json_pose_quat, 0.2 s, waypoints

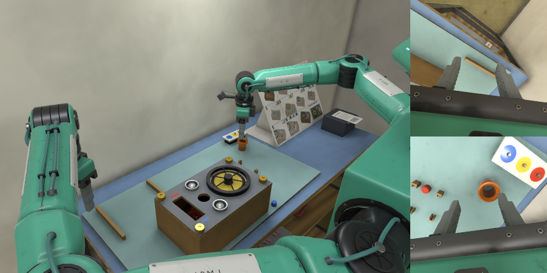R 675 -221 105, 0 0 -100, 59 -80 0, 61. L 602 463 222, 0 -1 -100, 92 40 0, 56. Base. Camera 15 618 716, 62 -59 -51, -69 -72 0
{"right": {"position": [0.675, -0.221, 0.105], "rotation": [0.001, -0.950, -0.312, 0.002], "gripper": 0.061}, "left": {"position": [0.602, 0.463, 0.222], "rotation": [0.002, 0.549, 0.836, -0.003], "gripper": 0.056}, "base": [0.000, 0.000, 0.000]}

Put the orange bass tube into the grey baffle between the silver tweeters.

{"right": {"position": [0.681, -0.239, 0.092], "rotation": [0.002, -0.942, -0.336, 0.003]}, "left": {"position": [0.603, 0.463, 0.222], "rotation": [0.003, 0.549, 0.836, -0.003]}}
